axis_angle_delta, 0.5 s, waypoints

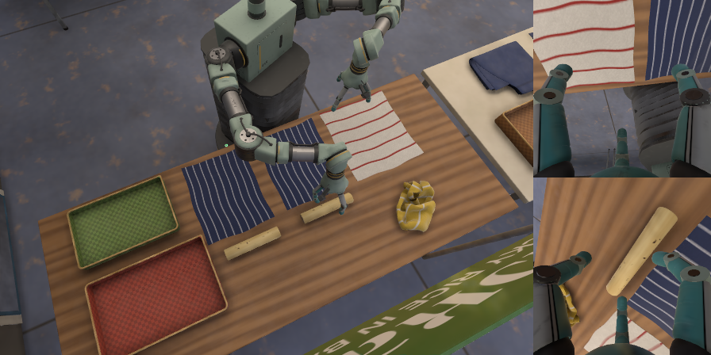R 670 -272 114, 31 -16 -94, -87 34 -35, 95, tips 0 -56 146, 48 28 147, -48 28 147. L 449 60 218, 0 0 -100, 0 -100 0, 142, tips 0 82 147, 71 -41 147, -71 -41 147. Base. Camera 723 -697 1203, -25 27 -93, 73 68 1

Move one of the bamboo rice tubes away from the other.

right position: -1.6 -0.1 -5.9; rotation: 0.49 0.87 -0.04 14.4; gripper: 9.6; thumb: 0.0 0.1 0.1; index: 0.0 0.0 0.0; middle: 0.0 0.0 0.0
left position: 0.0 0.0 0.0; rotation: 0.18 0.97 -0.13 0.1
base: 0.0 0.0 0.0
